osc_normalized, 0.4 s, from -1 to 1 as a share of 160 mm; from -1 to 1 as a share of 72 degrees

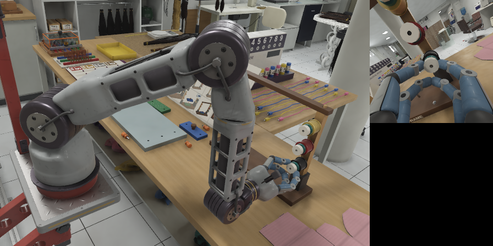R 800 -328 105, 100 -1 -1, -1 -87 -49, 21, tips 17 -19 146, 18 19 147, -18 5 142, -18 -5 142. Base. Camera 119 -678 648, 54 67 -51, 81 -59 8

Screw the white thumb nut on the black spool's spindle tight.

[0.005, 0.023, 0.016, 0.187, 0.000, 0.000, 0.93, 0.000, 0.000, 0.000, 0.000, 0.000, 0.000, 0.000, 0.000, 0.000, 0.000, 0.000, 0.000, 0.000, -0.001, -0.001]
